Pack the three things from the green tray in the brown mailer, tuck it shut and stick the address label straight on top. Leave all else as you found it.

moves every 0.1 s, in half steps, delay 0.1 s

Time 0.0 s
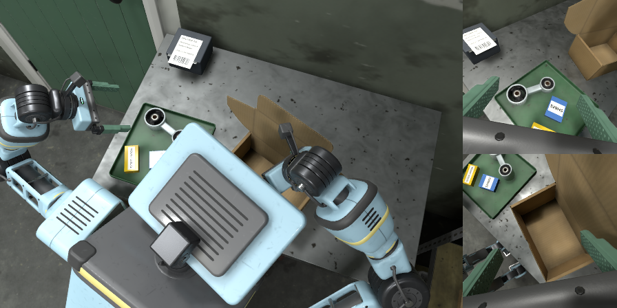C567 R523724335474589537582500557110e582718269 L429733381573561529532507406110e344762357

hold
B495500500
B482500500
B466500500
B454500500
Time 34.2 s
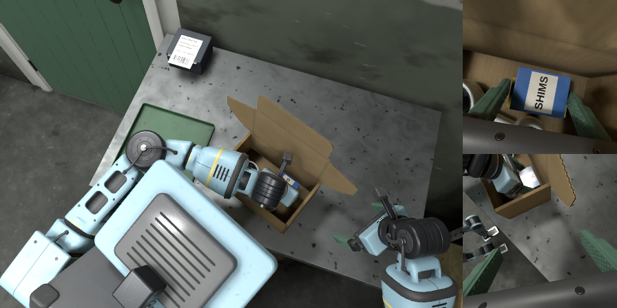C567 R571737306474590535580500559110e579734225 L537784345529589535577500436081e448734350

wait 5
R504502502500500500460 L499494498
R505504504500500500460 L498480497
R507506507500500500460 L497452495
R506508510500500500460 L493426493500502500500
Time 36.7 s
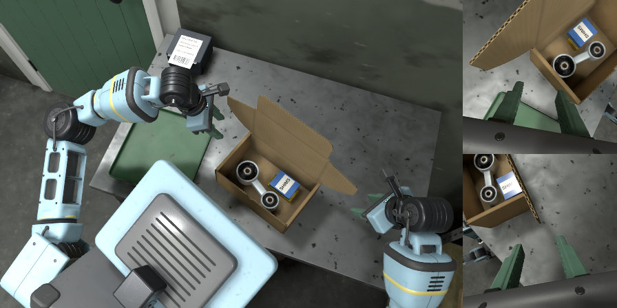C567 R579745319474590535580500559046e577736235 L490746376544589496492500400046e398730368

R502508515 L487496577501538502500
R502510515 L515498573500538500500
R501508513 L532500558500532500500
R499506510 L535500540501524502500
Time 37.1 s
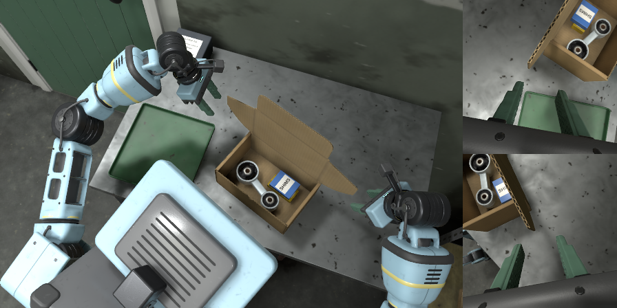C567 R579747322474590535580500559046e576736238 L488746392541590484464499407046e402731368

L526500522503514501500
R500502500500502500500 L513500509
R500500500
hold
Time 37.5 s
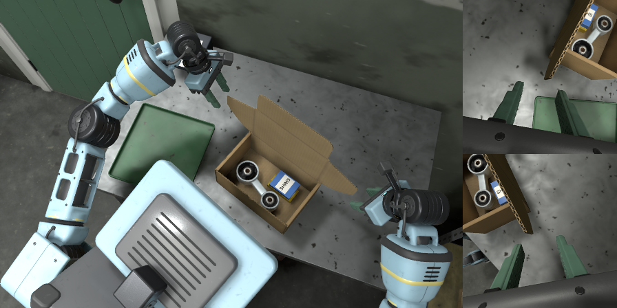C567 R579748323474590535581500559046e576736239 L492746396540590481456500410046e413729366

hold
hold
R492498503500500500497 L506500491500500500497
R481498507 L511500484
R470496512 L519500474500500500497
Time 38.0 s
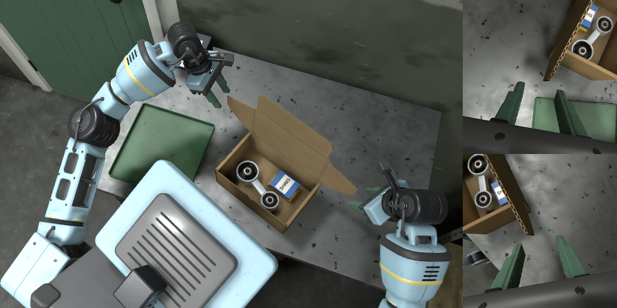C567 R578747324474590535581500559043e576736239 L493746395540590481456500410043e413729366

R464494514500500500497 L523500469
R468494513 L521502473500500500497
R478496509500500500497 L514502481
L506500491498500501497
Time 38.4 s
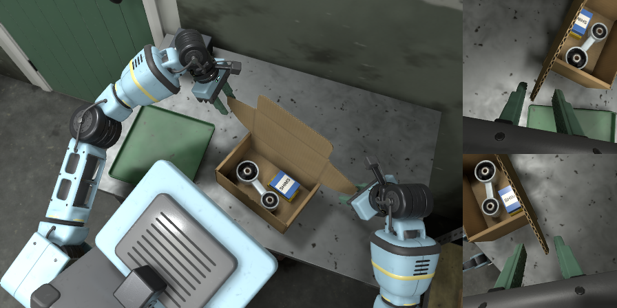C567 R571746326475590535581500559037e575736241 L497746389540590481457500410037e414729366

R497500502500500500497
L500500500500500500497
R500500500501500502497
L500500500500500500497
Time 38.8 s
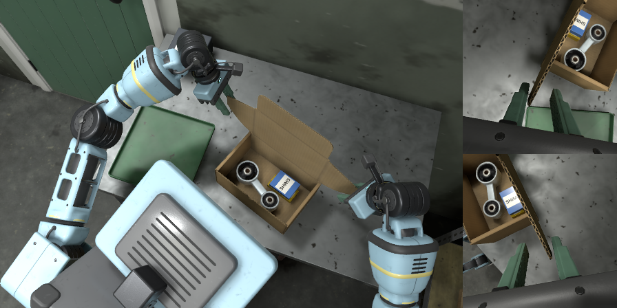C567 R571746327475590535581500559031e575736241 L498746388539590481457500410031e415729366

R502500499500500500497 L500500500
R500500500 L500500500500502500497
R500500500500500500497
L500500500500500500497
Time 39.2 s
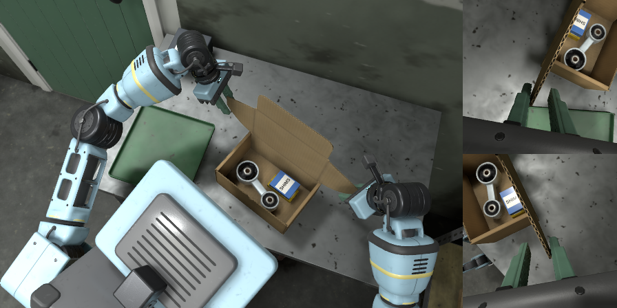C567 R571746327474590536581500559025e575736241 L498746388539590481456500410025e415729366

R500500500500500500497
L500500500500500500497
R500500500500500500497
L500500500500500500497
